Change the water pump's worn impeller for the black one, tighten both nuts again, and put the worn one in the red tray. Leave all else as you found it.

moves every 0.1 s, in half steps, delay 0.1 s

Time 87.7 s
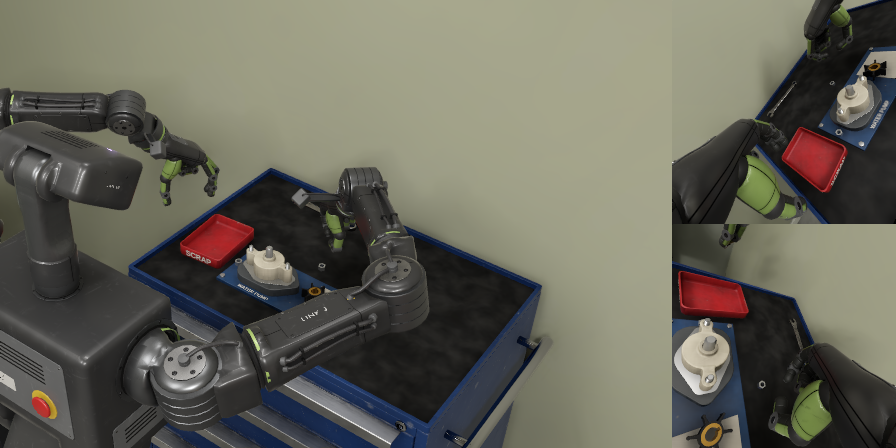C536 R515763594500600500476500597010t518529606i518565608m506544572r490541564l479540558e535714498 L447755613500600500415500448072t515497624i524410625m507410625r490460566l479461559e347708595

R542464378500524500500 L611512433500464500500e634464510
R541466377499524502500r500499501 L608510434500464500500e640466498
R535470388497522501500r500500501 L599510438501466498500e637476487
R530474403498520499500r500500501 L589510445501470498500e625486479
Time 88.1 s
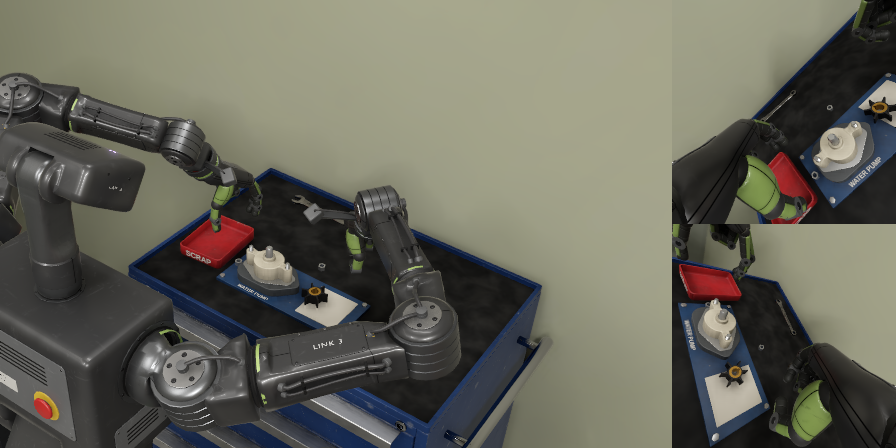C536 R525756568499600501494499600010t517529606i518565608m506544574r490540565l478539559e543710472 L471758599499600500431499428072t515497624i524410625m507410625r490460566l479461559e375700597

R520480430498514499500 L568508459501478498500
R511486456497508501500 L546504472501484498500
R503492481497504501500 L521502486
R498494495 L505500496500498500500
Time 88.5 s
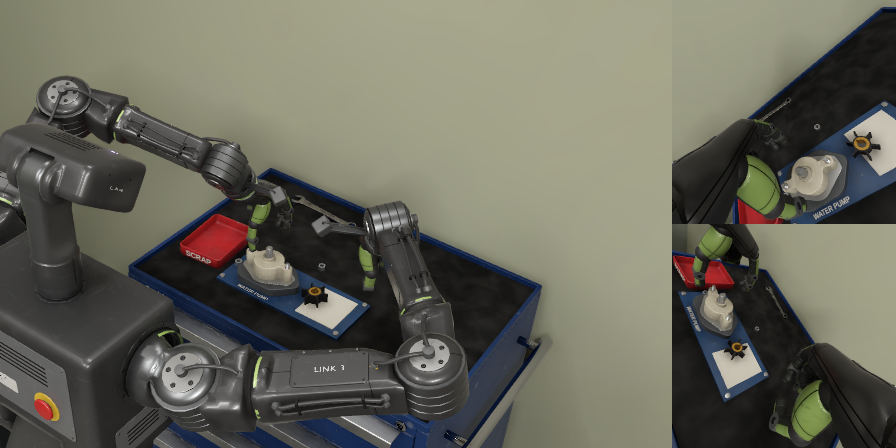C536 R530752554499600501504500600010t517529606i518565608m506544574r490540566l479539559e543711456 L485759591500600500443500418072t515497624i524410625m507410625r490460566l479461559e396698593

hold
L496496500
hold
hold
